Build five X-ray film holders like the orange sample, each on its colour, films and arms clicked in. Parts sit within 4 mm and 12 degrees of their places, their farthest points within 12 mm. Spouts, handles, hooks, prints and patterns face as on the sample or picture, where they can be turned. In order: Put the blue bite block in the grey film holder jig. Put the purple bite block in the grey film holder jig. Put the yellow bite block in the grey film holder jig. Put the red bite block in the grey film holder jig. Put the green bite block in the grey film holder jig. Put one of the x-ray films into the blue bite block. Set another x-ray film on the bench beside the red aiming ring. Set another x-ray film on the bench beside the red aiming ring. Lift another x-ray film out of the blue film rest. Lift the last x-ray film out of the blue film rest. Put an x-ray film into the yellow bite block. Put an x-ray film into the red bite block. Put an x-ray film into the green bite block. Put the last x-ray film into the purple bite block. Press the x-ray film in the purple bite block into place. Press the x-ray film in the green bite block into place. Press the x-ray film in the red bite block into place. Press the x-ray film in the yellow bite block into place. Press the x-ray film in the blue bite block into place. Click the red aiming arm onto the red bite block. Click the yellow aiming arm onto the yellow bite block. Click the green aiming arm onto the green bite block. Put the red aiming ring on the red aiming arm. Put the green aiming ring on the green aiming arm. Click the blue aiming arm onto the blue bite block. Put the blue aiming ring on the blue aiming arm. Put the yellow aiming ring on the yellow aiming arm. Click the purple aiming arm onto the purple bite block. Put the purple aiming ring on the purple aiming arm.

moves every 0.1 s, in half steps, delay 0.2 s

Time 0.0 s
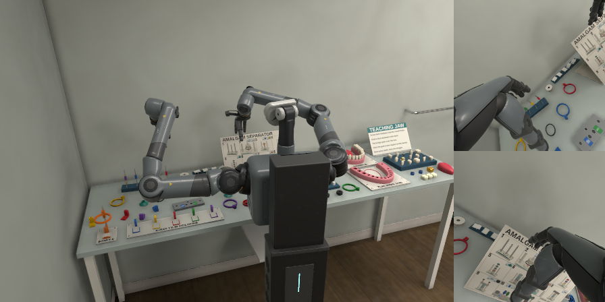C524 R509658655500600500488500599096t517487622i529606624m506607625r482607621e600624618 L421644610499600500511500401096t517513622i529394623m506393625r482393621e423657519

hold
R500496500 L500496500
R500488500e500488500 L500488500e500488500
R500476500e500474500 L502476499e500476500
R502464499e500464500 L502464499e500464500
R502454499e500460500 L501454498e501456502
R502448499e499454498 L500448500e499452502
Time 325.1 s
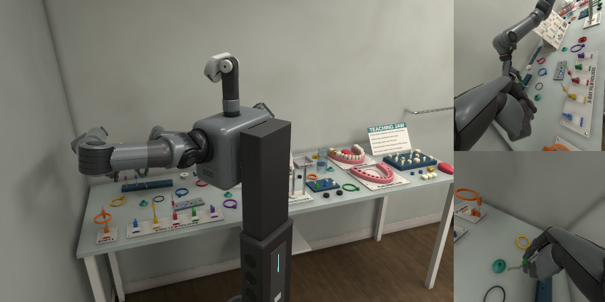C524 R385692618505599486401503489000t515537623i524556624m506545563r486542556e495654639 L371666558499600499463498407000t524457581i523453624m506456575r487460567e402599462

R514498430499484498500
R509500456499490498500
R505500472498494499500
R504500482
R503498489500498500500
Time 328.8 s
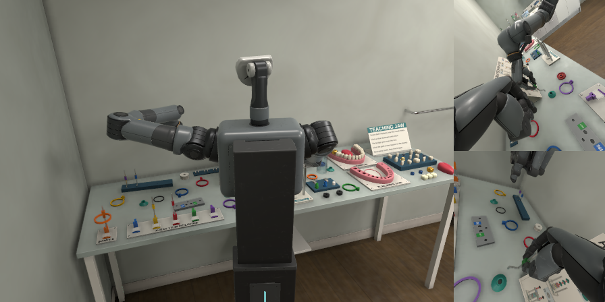C524 R488692632495599484415505553000t517536623i524556624m506545563r486543556e587658581 L448666621498600500406498465000t524457581i523453624m506456575r487460567e398599534

hold
hold
hold
hold
hold
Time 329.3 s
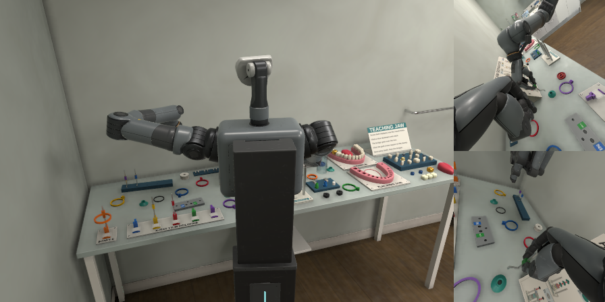C524 R488692632495599484415505553000t517536623i524556624m506545563r486543556e587658582 L448666621498600500406498465000t524457581i523453624m506456575r487460567e398599534

R483502476500494500500 B500500500
R465504449500488500500
R449506427499484498500
R439508413498480499500
R432508404498476499500
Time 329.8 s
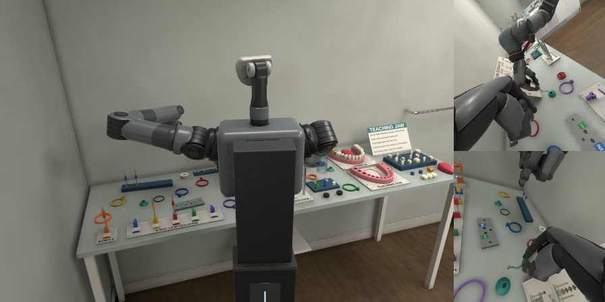C524 R484692627496599484413505549000t517536623i524556624m506545563r486543556e585658581 L448666621498600500406498465000t524457581i523453624m506456575r487460567e398599534

R429508401498476499500
R429508399499476498500
R429510401499476498500
R435514408498478499500
R442516418498482499500
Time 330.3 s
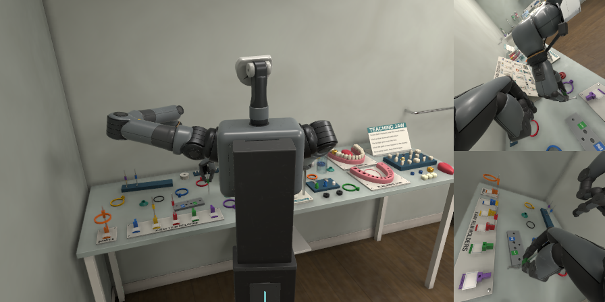C524 R466695602502598482405507530000t517536623i524556624m506545563r486543556e574661579 L448666621498600500406498465000t524457581i523453624m506456575r487460567e398599534

R459516443499488498500
R476514467500492500500e483490505
R488512480e495484514
R495508489500498500500e497486511
R496504493498498501500e497492505
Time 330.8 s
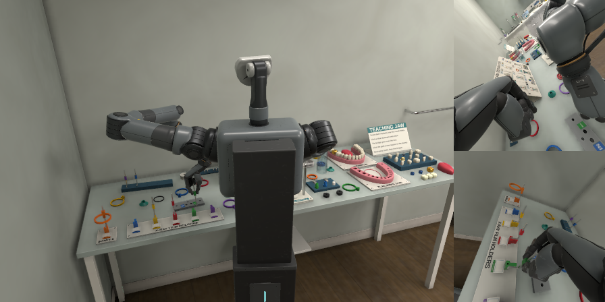C524 R452699583506598482402509515000t517536623i524556624m506545563r486543556e562660578 L447666621498600500406498465000t524457581i523453624m506456575r487460567e398599534

R496502495
hold
R500500500
hold
hold
